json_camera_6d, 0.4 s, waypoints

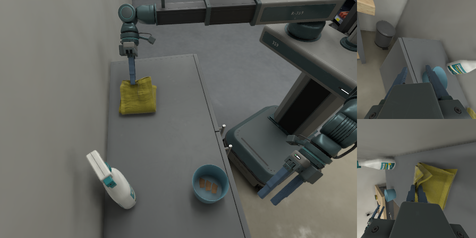R -174 -144 796, 4 99 14, -4 -14 99, 7. L 242 207 552, -61 75 25, -76 -47 -44, 50. Camera 681, 0 -55 -84
{"right": {"position": [-0.174, -0.144, 0.796], "rotation": [-0.998, 0.049, -0.035, -0.041, -0.138, 0.990], "gripper": 0.007}, "left": {"position": [0.242, 0.207, 0.552], "rotation": [0.218, 0.458, -0.862, -0.763, -0.471, -0.443], "gripper": 0.050}}

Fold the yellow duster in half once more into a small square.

{"right": {"position": [-0.176, -0.144, 0.848], "rotation": [-0.998, 0.048, -0.033, -0.050, -0.416, 0.908], "gripper": 0.004}, "left": {"position": [0.242, 0.207, 0.552], "rotation": [0.219, 0.458, -0.862, -0.763, -0.471, -0.444], "gripper": 0.050}}
